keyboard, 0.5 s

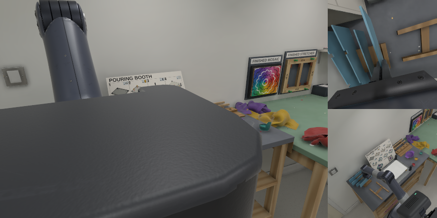R -379 323 776, -2 100 5, 43 6 -90, 4. Base. Camera 443, -1 34 94, 100 4 0

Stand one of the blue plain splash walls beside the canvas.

> d99 r41 w38 q18 l1 x3
